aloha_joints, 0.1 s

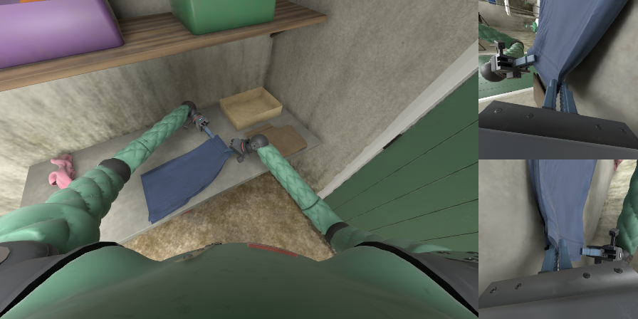R joints 15 19 -36 110 52 -64 49, 659 67 885, 24 75 -61, 4 62 78, 4. L joints 44 30 -50 69 108 -102 -22, 770 157 881, -59 -65 -49, 47 22 -86, 8. Torso joints 824. Base. Head 0 55. Camera 136 2 1572, 57 0 -82, 0 -100 0
[0.773, 0.515, -0.869, 1.201, 1.892, -1.780, -0.390, 0.08, 0.260, 0.337, -0.623, 1.925, 0.902, -1.112, 0.862, 0.04, 0.824, 0.000, 0.000, 0.000, 0.000, 0.960]

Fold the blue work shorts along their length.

[0.775, 0.516, -0.868, 1.198, 1.891, -1.778, -0.390, 0.04, 0.259, 0.339, -0.623, 1.927, 0.901, -1.116, 0.864, 0.02, 0.824, 0.000, 0.000, 0.000, 0.003, 0.959]
